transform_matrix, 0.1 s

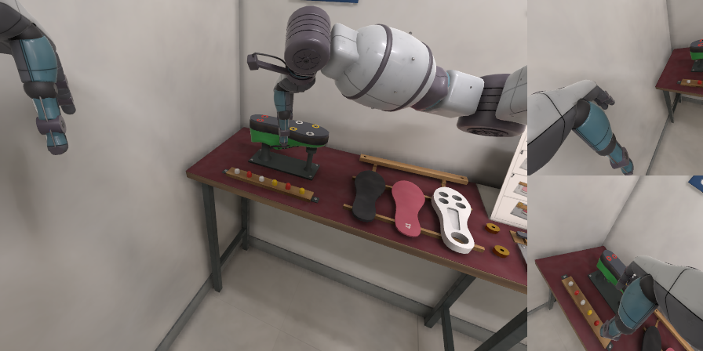R 597 -176 210, -1 -1 -100, 87 -50 -1, 55, tips 22 2 154, 22 101 151, 9 54 93. L 537 270 335, 0 0 -100, -100 0 0, 119, tips 21 13 152, 30 -130 154, 6 -130 154. Base. Camera 86 195 497, 69 -43 -58, -50 -86 4
right matrix: 0.498 0.867 -0.012 0.597 0.867 -0.498 -0.006 -0.176 -0.012 -0.008 -1.000 0.210; gripper: 0.055; thumb: 0.022 0.002 0.154; index: 0.022 0.101 0.151; middle: 0.009 0.054 0.093
left matrix: 0.000 -1.000 -0.001 0.537 -1.000 0.000 0.000 0.270 0.000 0.001 -1.000 0.335; gripper: 0.119; thumb: 0.021 0.013 0.152; index: 0.030 -0.130 0.154; middle: 0.006 -0.130 0.154
base: 0.000 0.000 0.000

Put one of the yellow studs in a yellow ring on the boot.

right matrix: 0.497 0.868 -0.011 0.597 0.868 -0.497 -0.005 -0.176 -0.010 -0.007 -1.000 0.184; gripper: 0.044; thumb: 0.022 0.011 0.153; index: 0.025 0.092 0.135
left matrix: 0.000 -1.000 0.000 0.537 -1.000 0.000 0.000 0.270 0.000 0.000 -1.000 0.336
